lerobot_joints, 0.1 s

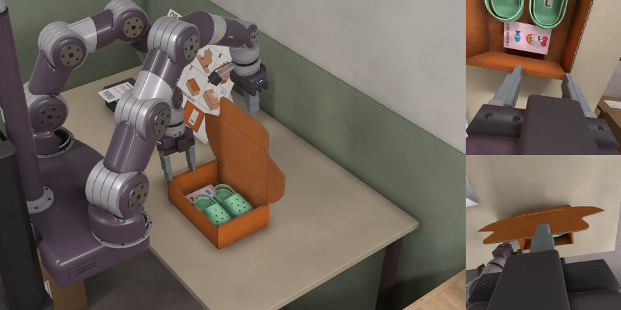R joints -21 37 -6 86 -4 53 22, 535 -24 328, 17 1 -98, 1 -100 -1, 0. L joints -4 28 41 97 37 17 -122, 397 126 89, 0 -18 -98, -100 0 0, 66. Torso joints 794. Base. Camera -429 -1271 1349, 47 65 -60, 81 -58 0
{"right_j1.pos": -20.6, "right_j2.pos": 37.4, "right_j3.pos": -6.3, "right_j4.pos": 86.2, "right_j5.pos": -3.8, "right_j6.pos": 53.3, "right_j7.pos": 22.2, "right_grip.pos": 0, "left_j1.pos": -4.0, "left_j2.pos": 28.0, "left_j3.pos": 40.8, "left_j4.pos": 96.6, "left_j5.pos": 37.2, "left_j6.pos": 17.1, "left_j7.pos": -122.1, "left_grip.pos": 70, "t1.pos": 794.0, "forward.pos": 0.0, "left.pos": 0.0, "turn_left.pos": 0.0}

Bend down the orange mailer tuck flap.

{"right_j1.pos": -20.6, "right_j2.pos": 36.8, "right_j3.pos": -5.6, "right_j4.pos": 87.7, "right_j5.pos": -3.9, "right_j6.pos": 51.7, "right_j7.pos": 22.3, "right_grip.pos": 0, "left_j1.pos": -4.1, "left_j2.pos": 28.4, "left_j3.pos": 41.2, "left_j4.pos": 96.2, "left_j5.pos": 37.6, "left_j6.pos": 16.4, "left_j7.pos": -122.4, "left_grip.pos": 70, "t1.pos": 793.6, "forward.pos": -0.1, "left.pos": 0.1, "turn_left.pos": 0.0}
